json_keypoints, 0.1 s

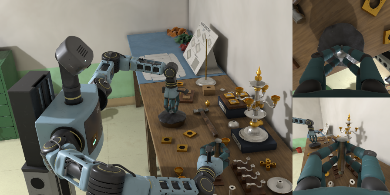R 576 -64 234, 26 97 0, 97 -26 2, 15, tips 19 -14 131, 19 17 130, -19 16 131, -19 -14 130. L 369 510 79, 0 0 -100, -28 -96 0, 4, tips 19 11 130, 19 -9 131, -19 -11 130, -19 11 130. Base. Camera 522 -1107 967, -16 88 -45, 99 14 -6
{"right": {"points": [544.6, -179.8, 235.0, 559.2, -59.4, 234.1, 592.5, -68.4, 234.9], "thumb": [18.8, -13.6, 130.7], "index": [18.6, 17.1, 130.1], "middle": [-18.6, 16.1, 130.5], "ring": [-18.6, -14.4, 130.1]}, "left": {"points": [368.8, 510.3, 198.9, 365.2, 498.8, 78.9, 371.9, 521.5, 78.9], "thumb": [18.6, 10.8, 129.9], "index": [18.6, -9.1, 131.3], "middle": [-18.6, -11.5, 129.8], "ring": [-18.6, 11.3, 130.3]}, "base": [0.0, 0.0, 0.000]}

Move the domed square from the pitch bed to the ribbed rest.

{"right": {"points": [544.5, -179.5, 235.5, 566.1, -61.0, 235.0, 585.4, -66.2, 235.4], "thumb": [19.0, 15.3, 113.7], "index": [19.1, -25.5, 99.6], "middle": [-17.6, -27.8, 96.6], "ring": [-17.6, 26.6, 99.0]}, "left": {"points": [369.1, 509.0, 204.8, 365.8, 499.1, 84.8, 371.5, 518.3, 84.8], "thumb": [18.4, 6.9, 128.5], "index": [18.6, 0.2, 127.4], "middle": [-18.6, -6.8, 128.1], "ring": [-18.6, 4.6, 127.4]}, "base": [0.0, -0.1, 0.000]}
